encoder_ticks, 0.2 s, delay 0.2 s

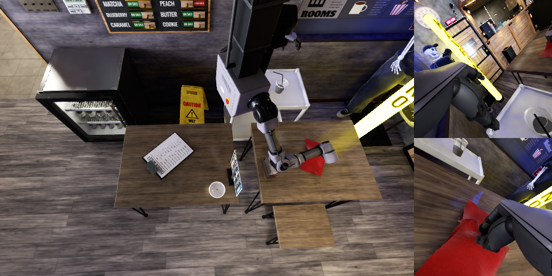R joints 7 38 90 65 -72 -48, 480 -419 799, 0 1 -100, 69 72 1, 0, tips 15 34 124, 21 49 125, 5 49 126, -11 48 122, -28 48 110. L joints 30 36 109 71 -80 -21, 579 302 1084, 26 -27 -93, -66 66 -37, 94, tips 15 8 124, 25 -101 125, 5 -102 126, -16 -101 122, -39 -98 105. Torso joints 450. Base. Camera -472 -681 2200, 17 41 -90, 93 -36 2
2130,2476,3076,2788,1233,1497,0,15,34,124,21,49,125,5,49,126,-11,48,122,-28,48,110,2386,2457,3289,2854,1135,1812,94,15,8,124,25,-101,125,5,-102,126,-16,-101,122,-39,-98,105,450,0,0,2048

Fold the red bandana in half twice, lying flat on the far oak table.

2137,2531,3170,2785,1155,1599,0,18,63,112,20,32,117,5,39,121,-11,47,122,-29,48,110,2387,2456,3288,2854,1135,1811,94,15,7,124,26,-101,125,5,-102,125,-15,-101,122,-39,-99,105,450,0,0,2048
